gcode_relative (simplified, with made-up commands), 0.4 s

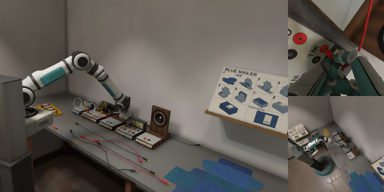R 678 -357 92, 62 9 -78, 70 -52 49, 22, tips 0 24 110, 7 -5 144, -16 -18 81, -7 6 143, -16 -5 147. Base. Camera -771 -934 787, 91 29 -30, 33 -94 9

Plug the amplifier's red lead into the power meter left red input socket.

G91 G1 X-0.6 Y0.6 Z-0.5 A0.0 B0.0 C0.0 S19.3
